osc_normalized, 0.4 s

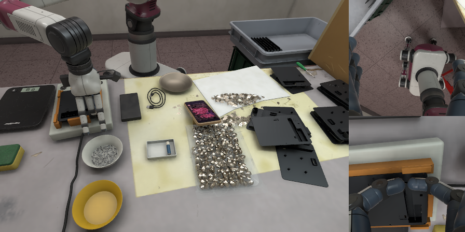R 340 -568 60, -3 1 -100, 78 -63 -3, 3, tips 0 -12 130, 23 94 136, 0 9 131, -23 98 133. L 500 209 324, 0 0 -100, 0 -100 0, 126, tips 0 76 145, 23 -74 147, 0 -74 147, -23 -74 147. Camera 787 -799 489, -38 59 -72, 82 57 4

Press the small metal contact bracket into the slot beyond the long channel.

[0.000, 0.000, 0.000, 0.000, 0.000, 0.000, 0.85, 0.000, -0.026, 0.006, 0.000, -0.017, 0.011, 0.000, 0.026, 0.005, 0.000, 0.000, 0.000, 0.000, 0.000, 0.000, 0.000, 0.000, 0.000, -1.00, 0.000, 0.000, 0.000, 0.000, 0.000, 0.000, 0.000, 0.000, 0.000, 0.000, 0.000, 0.000]
